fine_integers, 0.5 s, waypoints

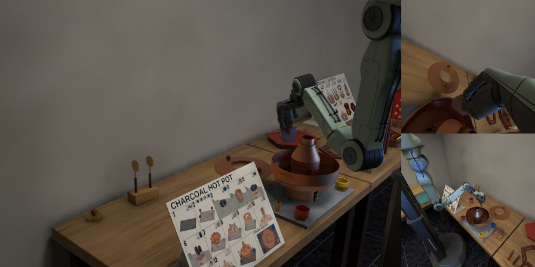R 523 -161 292, 0 -22 -97, 93 -37 9, 0, tips 20 47 148, 31 62 150, 9 63 150, -14 52 68. Base. Camera -566 1192 872, 73 -60 -34, -63 -78 2
52311,-16089,29168,24465,16412,-1799,0,1976,4673,14797,3145,6233,15030,892,6324,14961,-1351,5215,6751,0,0,0

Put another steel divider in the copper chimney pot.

50924,-11149,23789,26285,13816,-2086,0,2356,7165,13722,2769,5003,14482,707,5162,14331,-1350,5223,6753,3,0,-4
